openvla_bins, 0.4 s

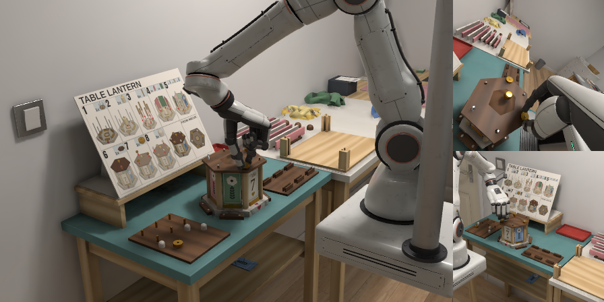R 52 24 1487, 3 93 35, 84 -22 49, 5, tips 12 47 177, 30 84 179, 10 63 99, -14 58 89, -31 58 79. Base. Camera 720, -3 -93 -35

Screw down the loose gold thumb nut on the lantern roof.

128 128 128 128 128 128 14 128 117 130 124 138 131 128 128 128 128 128 128 128 128 128 128 128 128
